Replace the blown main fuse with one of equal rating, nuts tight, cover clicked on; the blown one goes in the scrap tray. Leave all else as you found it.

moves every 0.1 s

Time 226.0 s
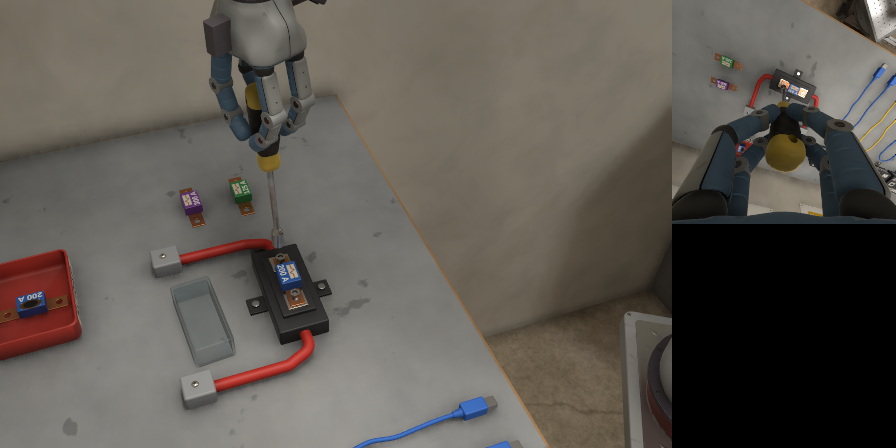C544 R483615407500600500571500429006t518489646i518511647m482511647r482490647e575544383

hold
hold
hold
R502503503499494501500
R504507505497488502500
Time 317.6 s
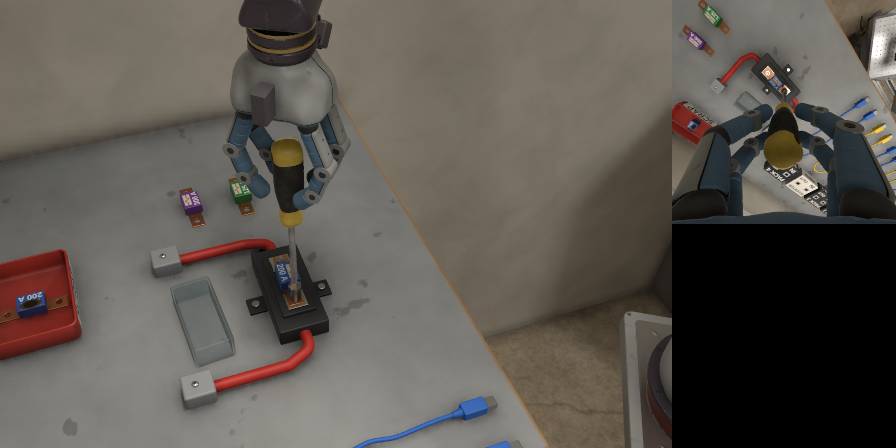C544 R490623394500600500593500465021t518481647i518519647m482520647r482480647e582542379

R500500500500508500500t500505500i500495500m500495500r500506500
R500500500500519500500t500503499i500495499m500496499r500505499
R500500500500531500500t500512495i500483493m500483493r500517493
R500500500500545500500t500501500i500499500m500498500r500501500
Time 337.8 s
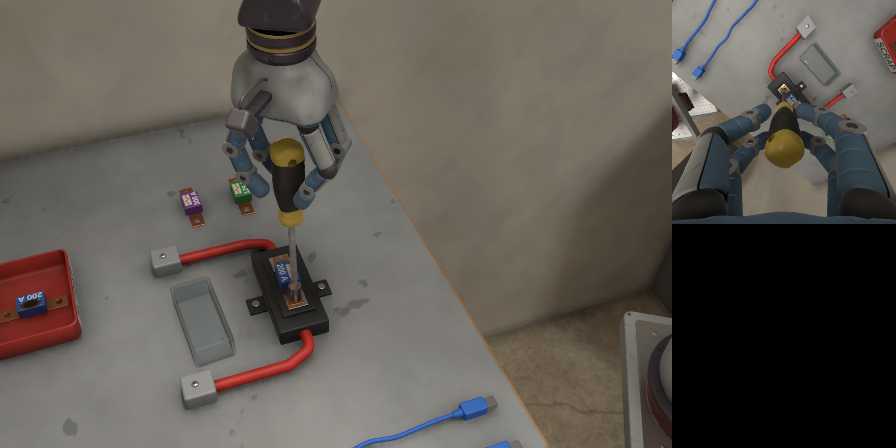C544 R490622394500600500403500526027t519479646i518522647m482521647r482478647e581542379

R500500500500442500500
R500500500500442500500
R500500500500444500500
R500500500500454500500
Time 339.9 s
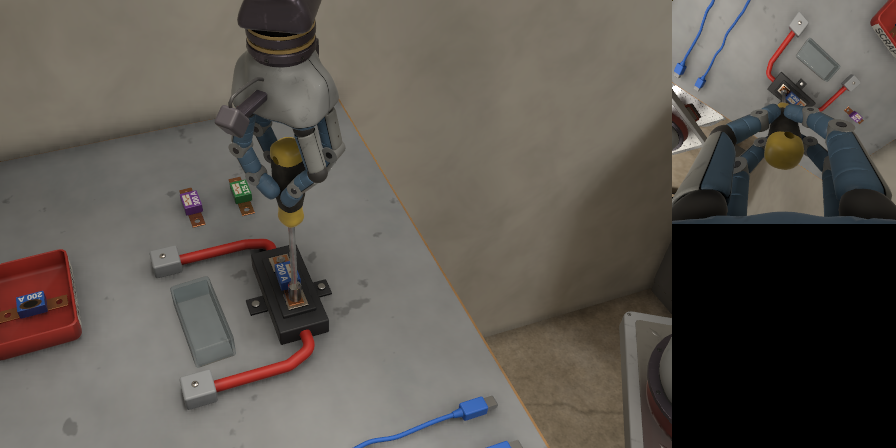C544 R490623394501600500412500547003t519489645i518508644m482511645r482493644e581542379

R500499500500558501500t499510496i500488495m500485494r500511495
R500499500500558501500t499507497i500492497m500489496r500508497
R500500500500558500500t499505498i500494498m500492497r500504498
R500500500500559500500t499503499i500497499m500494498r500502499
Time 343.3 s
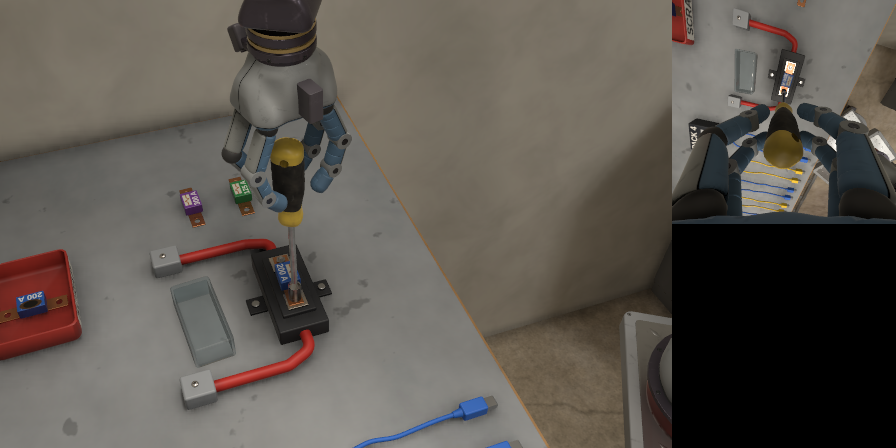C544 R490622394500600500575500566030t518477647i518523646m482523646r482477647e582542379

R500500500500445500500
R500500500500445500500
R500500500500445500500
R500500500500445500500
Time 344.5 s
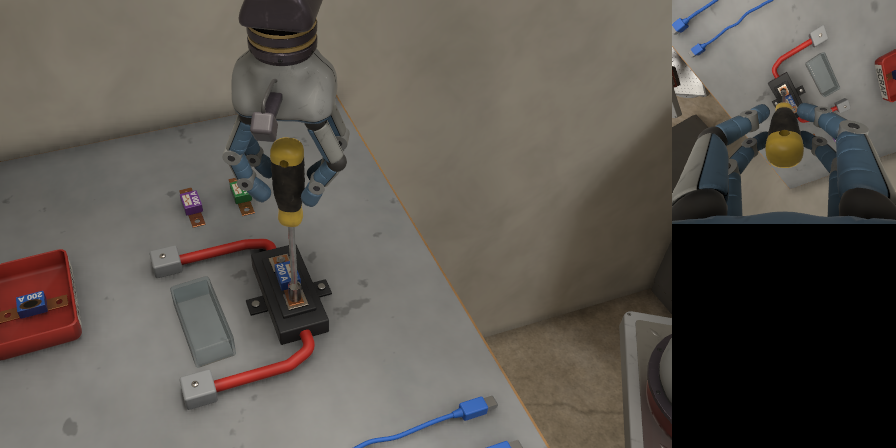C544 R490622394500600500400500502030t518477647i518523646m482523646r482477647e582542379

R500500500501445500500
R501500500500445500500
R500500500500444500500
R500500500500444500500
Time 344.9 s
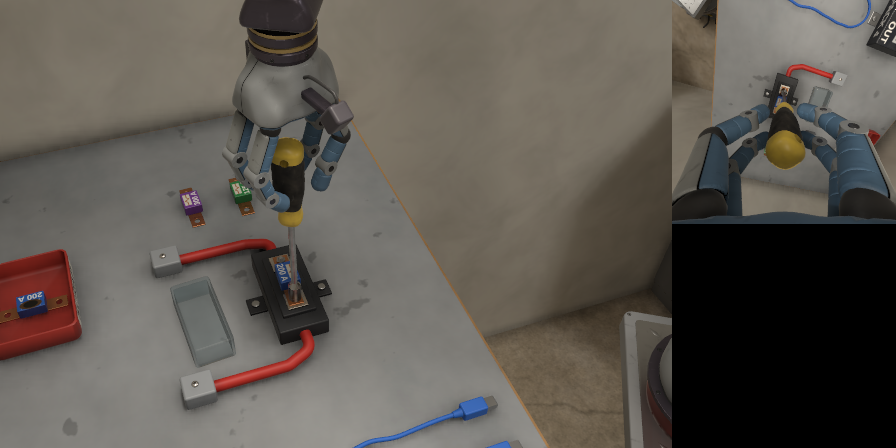C544 R490623394500600500429500430030t518477647i518523646m482523646r482477647e582541379

R500500500501445500500
R500500500501445500500
R500500500500445500500
R500500500500445499500
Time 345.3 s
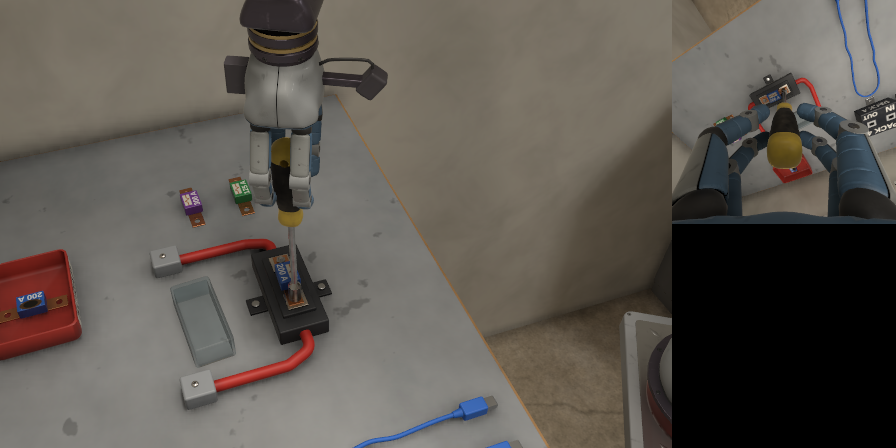C544 R490623394500600500501500400030t518477647i518523646m482523646r482477647e582541379

R500500500500446500500
R500500500500454500500
R500500500501465500500
R500500500501481500500
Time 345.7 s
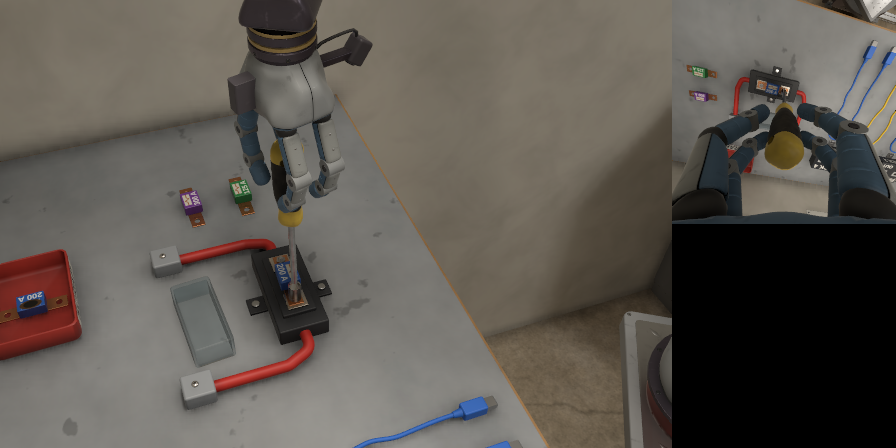C544 R490623394500600500558500418030t518477647i518523646m482523646r482477647e582542379

R500500500500493500500
R500500500
hold
hold
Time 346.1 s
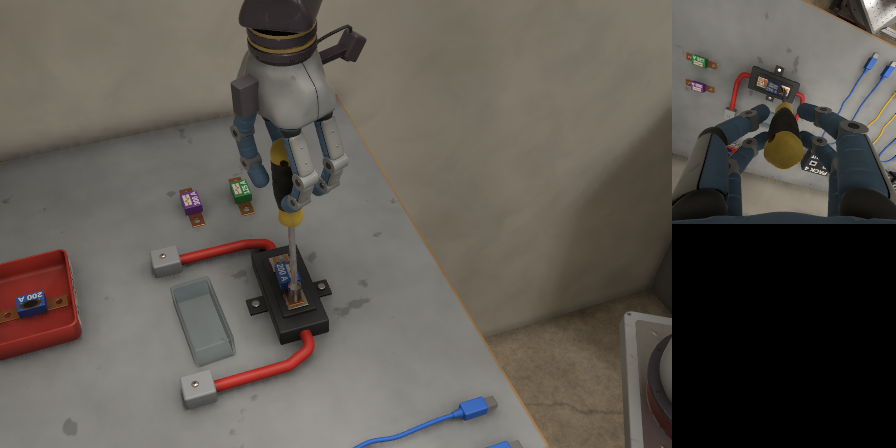C544 R490622394500600500567500426030t518477647i518523646m482523646r482477647e582542379

Rt500519498i500486499m500486499r500514498
hold
Ri500486498m500486498r500514498
Rt500506499i500487497m500488498r500512498
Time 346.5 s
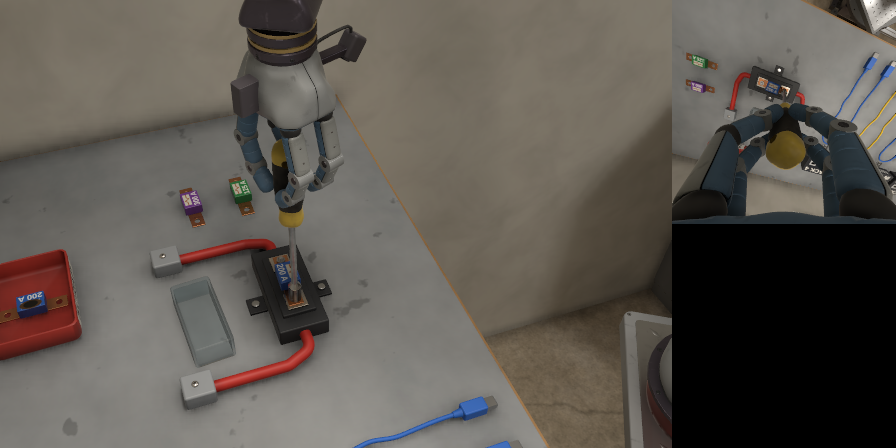C544 R490622394500600500567500426005t518492646i518513646m482513646r482487646e582542379

Rt500508498i500484496m500484496r500514497
Rt500511496r500516495
Rt500514494i500486495m500487495r500516495
Rt500516492m501488495
Rt500516490i499486495m501488495
Rt499516490i499486495m501487495r501514495
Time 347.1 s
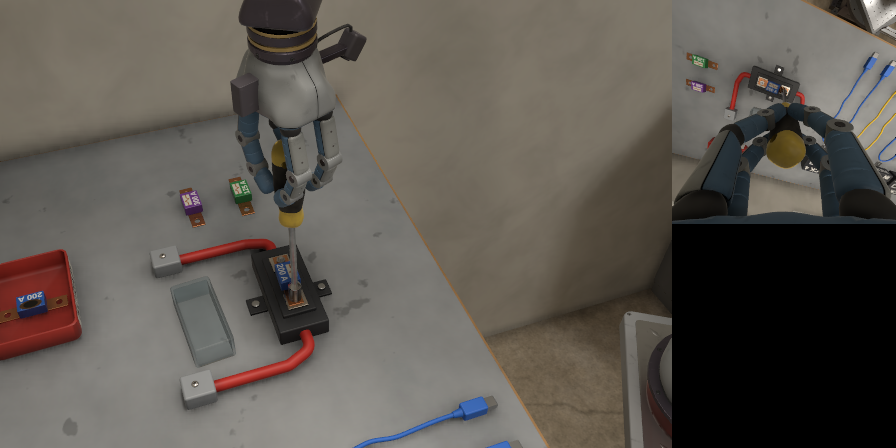C544 R490622394500600500567500426001t519495646i518512648m482511648r482489648e582542379

hold
hold
R500501500500507500500
R500502500500515500500
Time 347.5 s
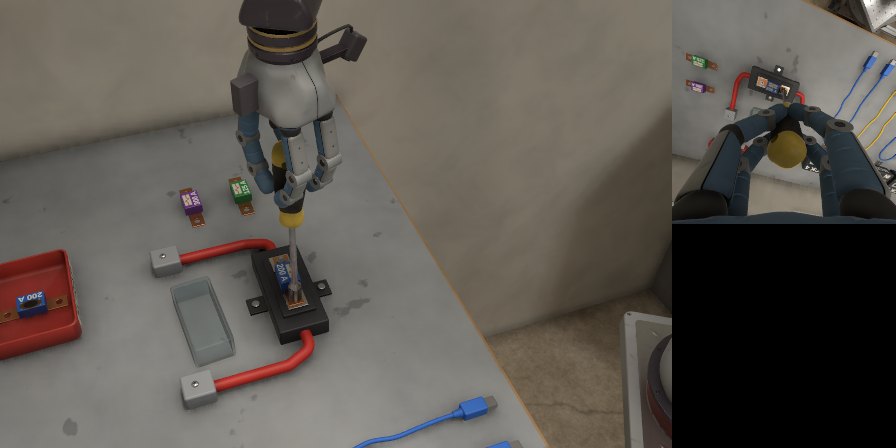C544 R490622394500600500564500423000t519497645i518513648m482512648r482489648e582541379

R500502500500525500500
R500502500500535500500
R500502501500545499500
R500502501500551499500
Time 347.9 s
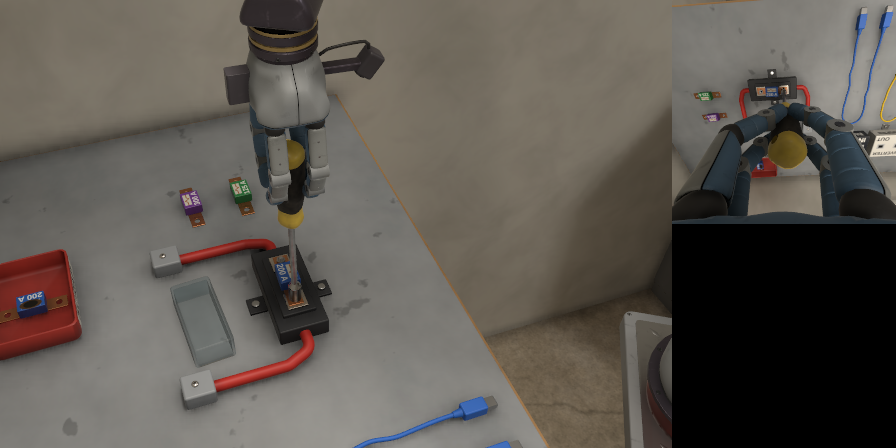C544 R490622394500600500522500403000t519496645i518512648m482512648r482490648e582542379

R500502500500554500500t499499500
R500502500500555500500t499498500
R500502500500555500500i500487495m500485494r500511496
R500502500500556499500t499506497i499491497
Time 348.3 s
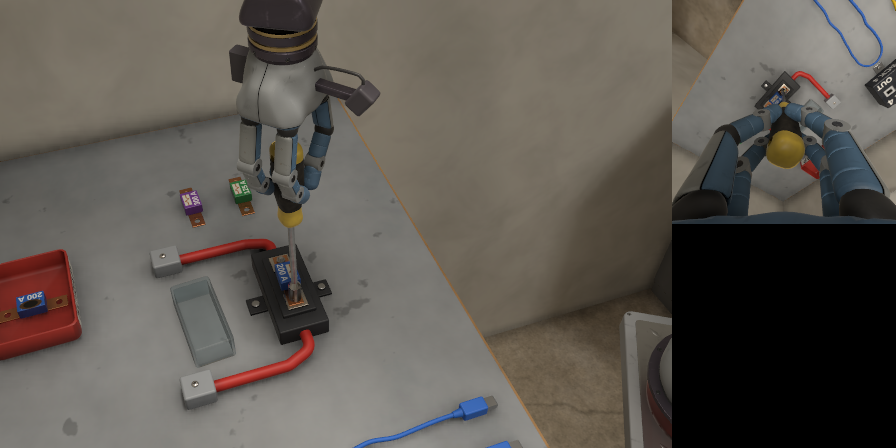C544 R490622394500600500448500414002t518490646i518509647m482512648r482491647e582541379

R500502500500556500500t499511495i499496498r501508497
R500502500500556500500t499515493i498497499m500485494r501507497
R500501500500556500500
R499501500500556500500t501506498
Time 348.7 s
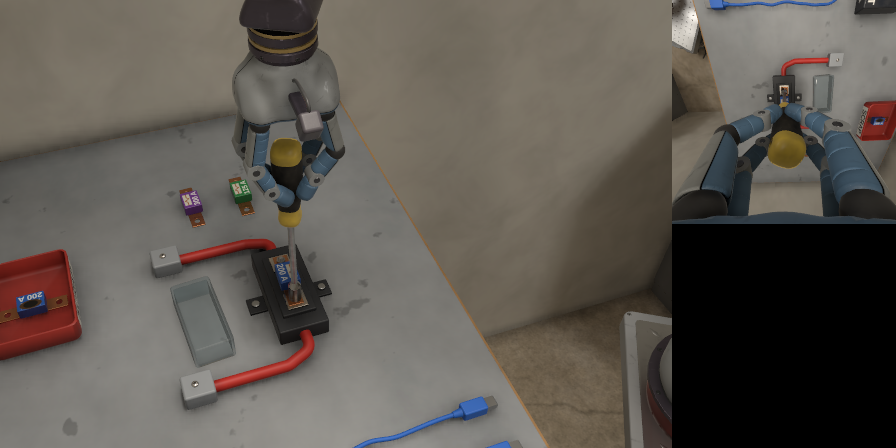C544 R490622394500600500403500475002t518491646i518509647m482514648r482492647e582542379

R499501500500557500500t501510497
R500501500500556500500t501515495i500498500r500503499
R500501500500547500500t501519493
R500501501500536500500t499522490i500499500
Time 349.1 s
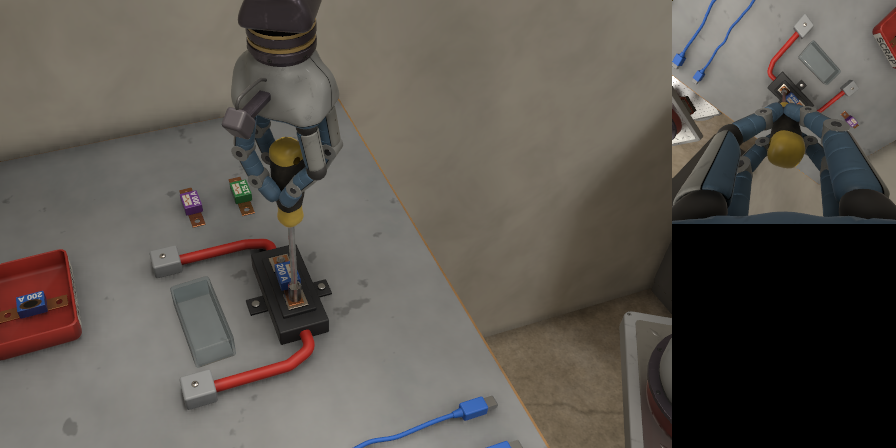C544 R490622394500600501408500540000t520493647i518508647m482514648r482492647e582542379

R500501501500522500500t498521488
hold
hold
Rt497499499
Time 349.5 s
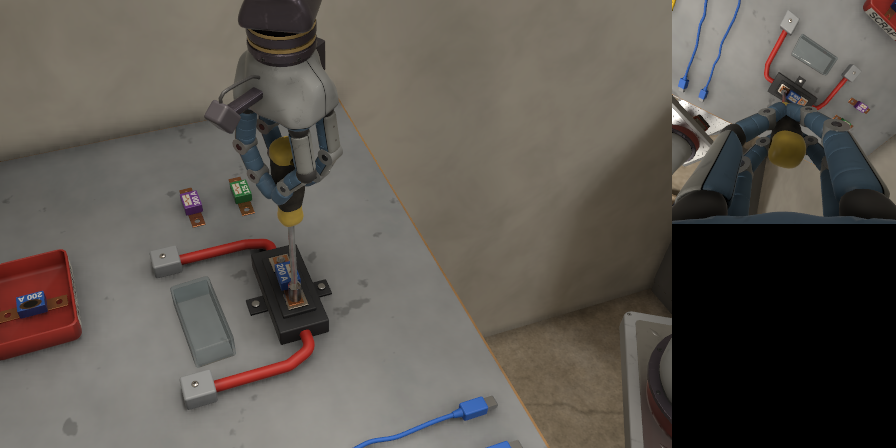C544 R490622394500600501419500558000t520497646i518508647m482514649r482493647e582542379

Rt496498497
Rt495499496
R500501500499508500500t495502494i500501500m500485494r500505498
R500501500499527501500t494506494i500503501m500486495r500504499
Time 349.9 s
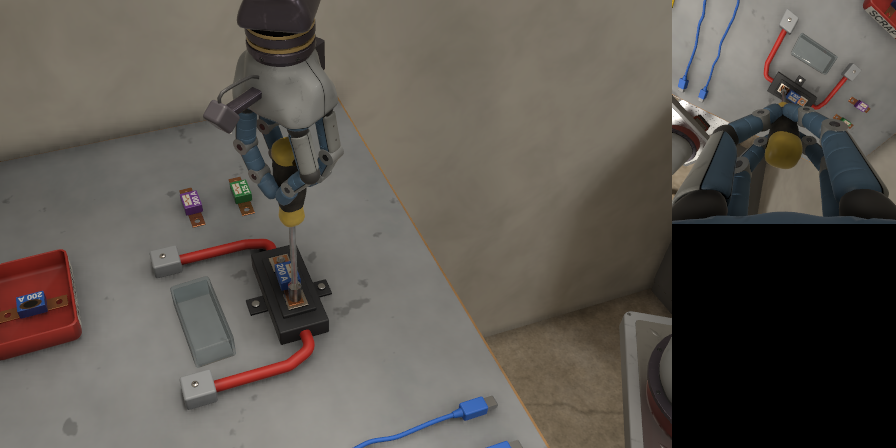C544 R490622394501600501420500560000t519491645i518506647m482512648r482490647e581542379

R500501500499544501500t494511495i500503501m500487495
R500501500499536501500
R500501500499518501500
hold
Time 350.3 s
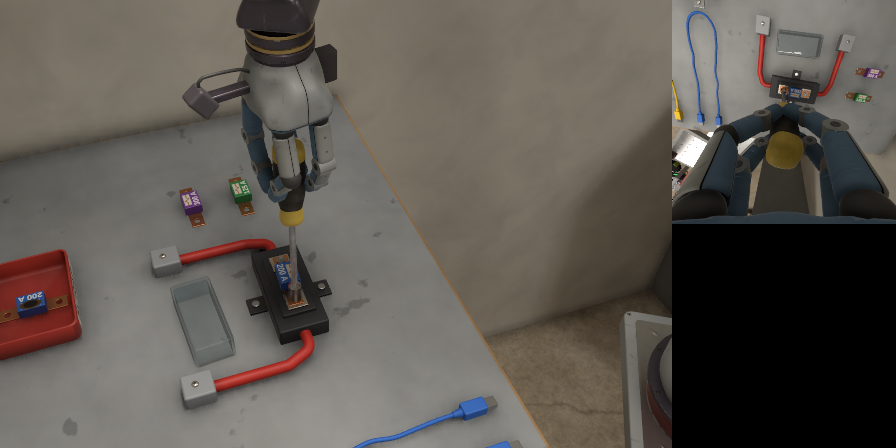C544 R490622394501600501448500586000t519492645i518507647m482513648r482491647e581542379

hold
R500501500499515501500
R500501500499524501500
R500501500499520501500
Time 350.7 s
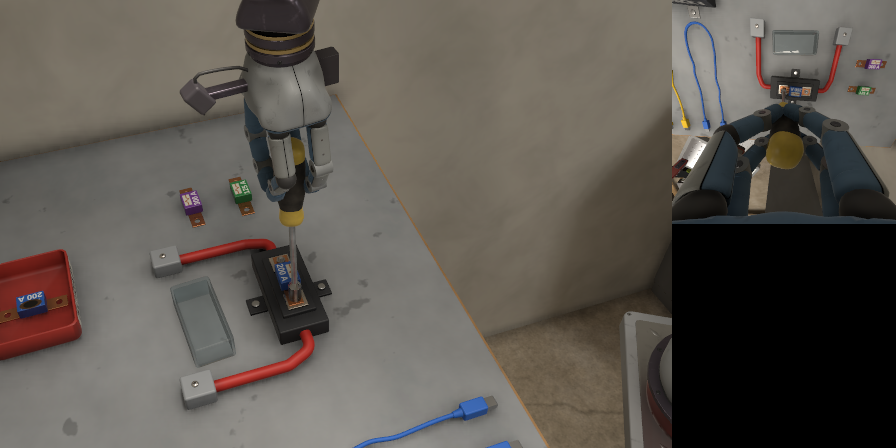C544 R490622394501600501460499591000t519492645i518507647m482513648r482491647e581542379

R500501500499512501500
hold
hold
R500501501499514501500
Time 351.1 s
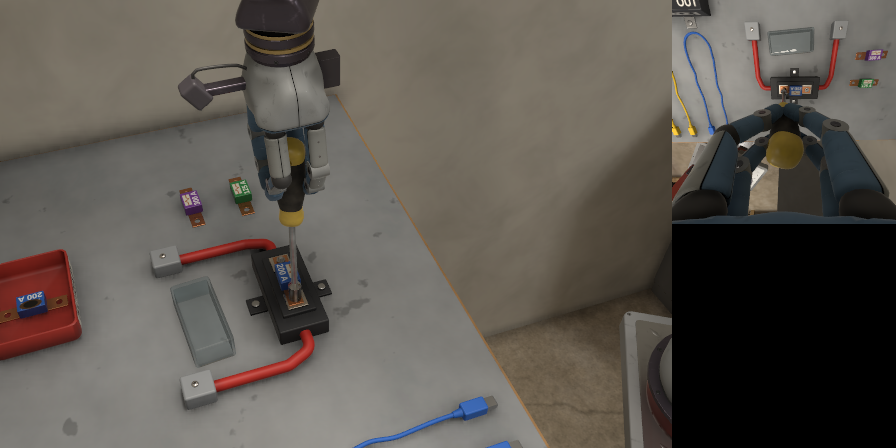C544 R490622394501600501465500594000t519492645i518507647m482513648r482491647e581542379

R500501501499522502500
R500501500500519502500
R500501500
hold
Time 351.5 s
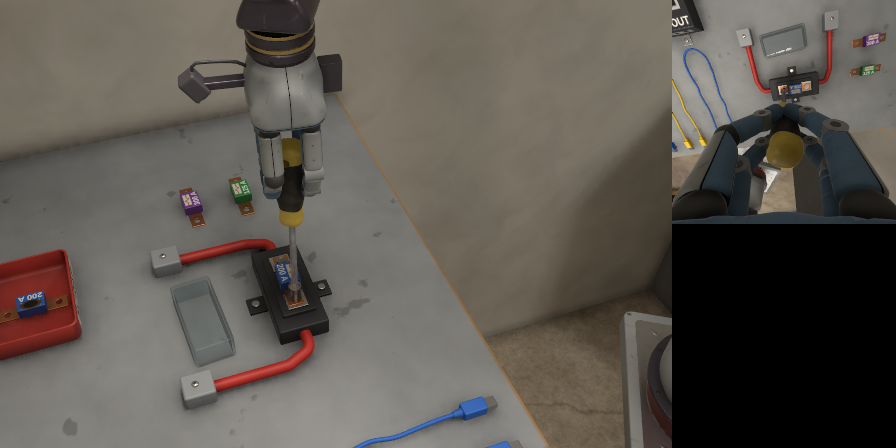C544 R490622394501600501479499598000t519492645i518507647m482513648r482492647e581542379

R500501501499506501500
hold
hold
R500501500500515502500
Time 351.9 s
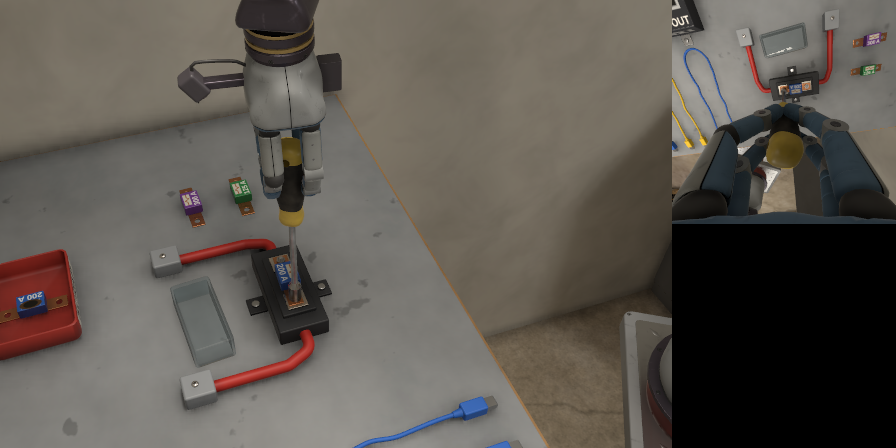C544 R490622394501600501479500598000t519492645i518507647m482513648r482491647e581542379

R500501500500522502500
R500501501499519501500
R500501501
hold
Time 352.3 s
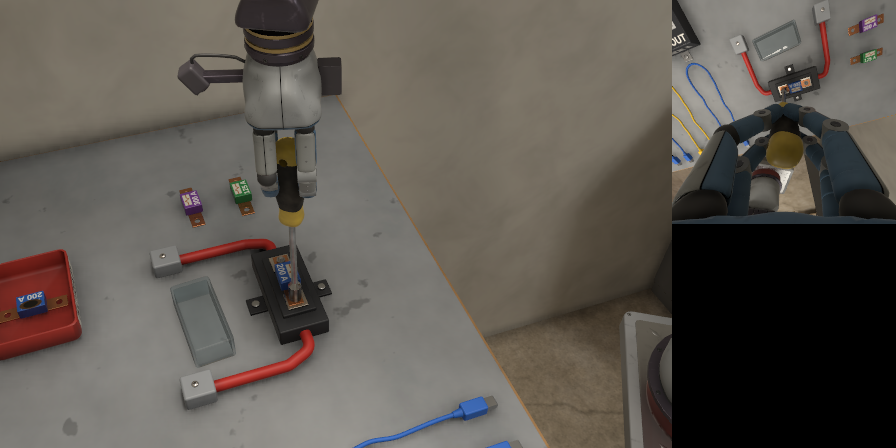C544 R490622394502600500494500600000t519492645i518507647m482513648r482492647e581542379

hold
Rt500482500i500511499m500513500r500489500
Rt500483497i500510498m500511499r500490498
Rt500484497m500511499
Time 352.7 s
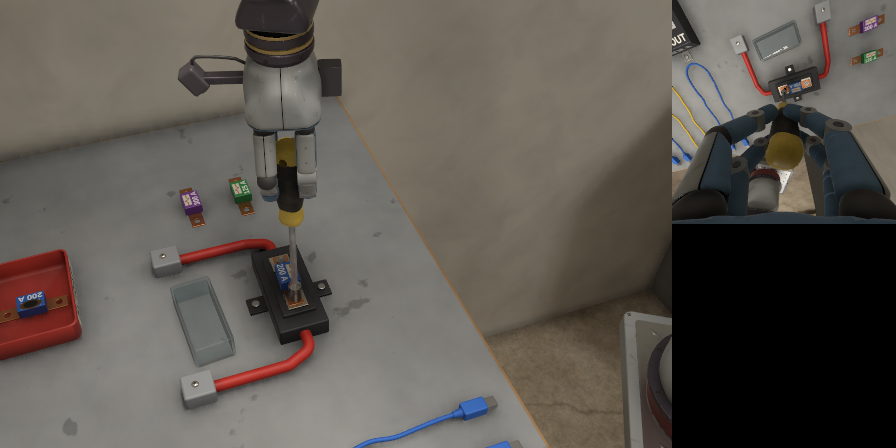C544 R490623394501600500493500600010t519481644i518507645m482519648r482491645e581542379

Rt500490499i500511499m500506500r500488499
Rt500499502i500514501m500500501r500484502
Rt500504503i500517503m500498501r500480504
hold
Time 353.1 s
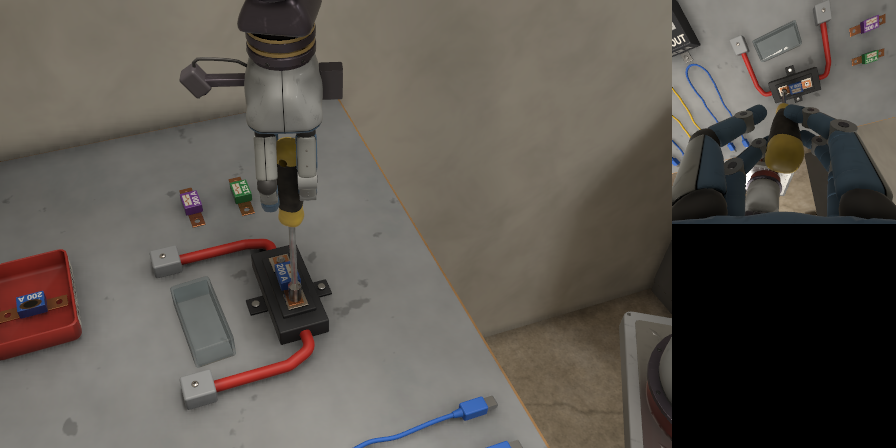C544 R490624394501600500494500600017t519475644i518508643m482523648r482490643e581542379

hold
hold
hold
R500496500501502501500
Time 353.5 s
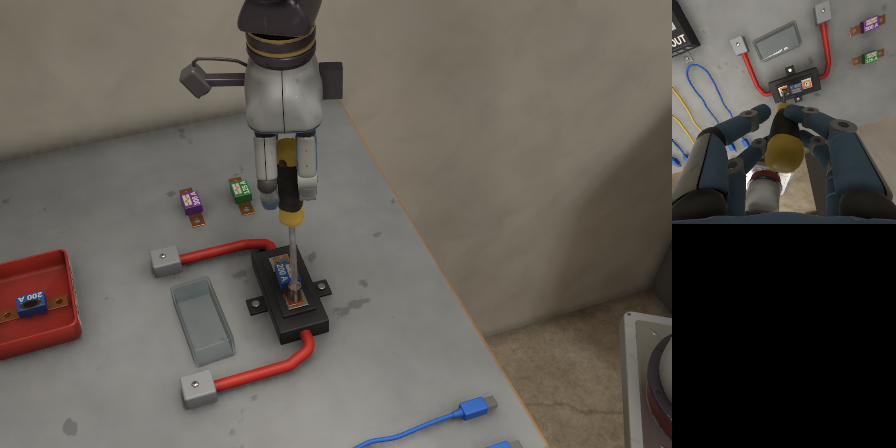C544 R490624394501600500493500600014t519478645i518508643m482522648r482490643e581542379

R500496500501496501500
R501498500500492500500t500501500i500513504m500499500r500489504
R500502500500489499500t500500501i500503502m500500499r500501501
R500501500500487500500t500499501i500500501r500504500
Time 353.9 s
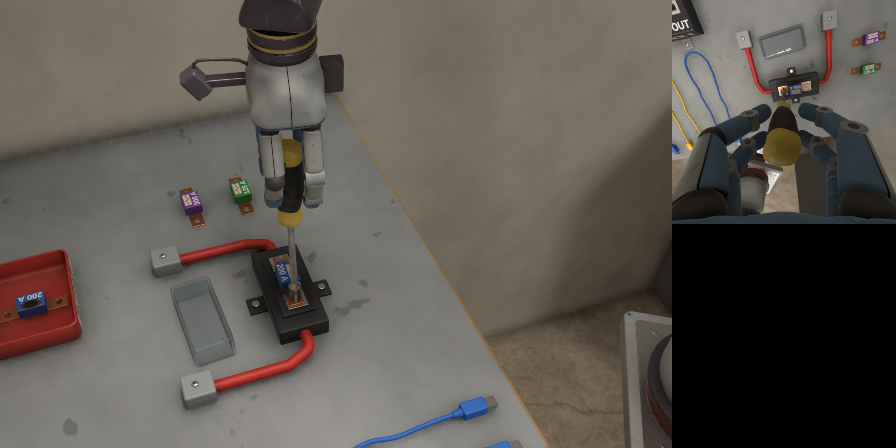C544 R490623394500600500479500598029t519479646i518524647m482522648r482475648e582542379

R500500500500487500500i500499500m500501499r500503499
R500500500500492500500i500499499
hold
hold
